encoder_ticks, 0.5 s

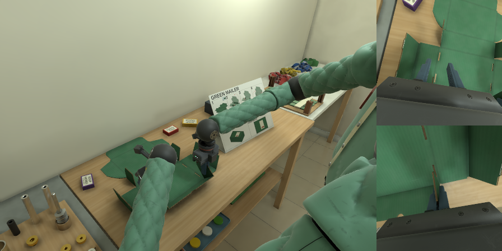R joints 45 45 -78 113 53 -83 79, 588 -155 48, -1 1 -100, -20 -98 0, 2. L joints 33 35 -60 112 20 -76 51, 715 71 105, 53 -12 -84, -21 -98 0, 40. Torso joints 875. Base. Camera 211 551 770, 47 -71 -53, -83 -56 2
2558,2560,1162,3339,2654,1101,2945,2,2426,2441,1362,3321,2278,1185,2631,40,875,0,0,2048

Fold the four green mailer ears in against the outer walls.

2576,2490,1212,3113,3026,969,2770,0,2408,2435,1357,3296,2258,1215,2630,40,874,0,0,2048
